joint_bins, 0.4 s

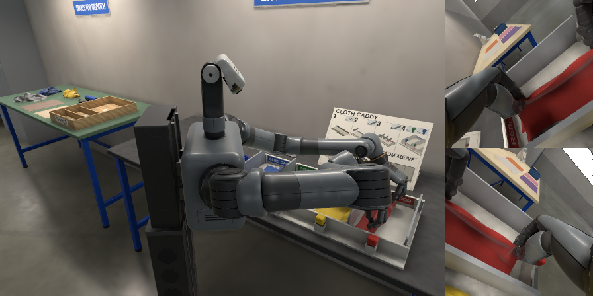R joints 95 34 -99 105 64 -94 137, 566 -11 73, 5 -5 -100, 73 -68 7, 0, tips 17 43 122, 24 55 125, 6 51 125, -13 48 121. L joints 48 39 -37 85 63 -61 -5, 699 122 69, 6 -5 -100, -72 69 -8, 0, tips 17 -39 122, 24 -53 125, 6 -52 123, -13 -48 121. Torso joints 600. Base. Camera 78 -785 728, -1 90 -43, 100 -1 -4

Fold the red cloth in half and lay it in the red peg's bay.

125 125 120 123 118 130 128 0 128 128 128 128 128 128 128 128 128 128 128 128 126 122 128 122 125 141 125 0 128 128 128 128 128 128 128 128 128 128 128 128 128 128 128 128
